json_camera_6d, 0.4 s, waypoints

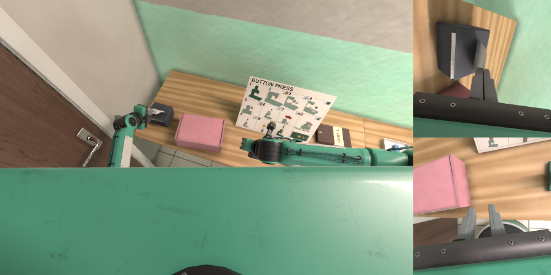R 180 34 765, -12 -5 99, 96 26 13, 22. L -294 -136 909, 23 -38 89, 20 -88 -43, 0. Base. Camera 1695, 0 -43 -90
{"right": {"position": [0.180, 0.034, 0.765], "rotation": [0.262, -0.965, -0.012, 0.957, 0.258, 0.132], "gripper": 0.022}, "left": {"position": [-0.294, -0.136, 0.909], "rotation": [-0.953, -0.273, 0.128, 0.196, -0.882, -0.428], "gripper": 0.000}, "base": [0.000, 0.000, 0.000]}

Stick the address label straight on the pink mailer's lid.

{"right": {"position": [0.181, 0.034, 0.764], "rotation": [0.261, -0.965, -0.016, 0.957, 0.257, 0.133], "gripper": 0.022}, "left": {"position": [-0.284, -0.166, 0.868], "rotation": [-0.953, -0.274, 0.128, 0.195, -0.881, -0.431], "gripper": 0.000}, "base": [0.000, 0.000, 0.000]}
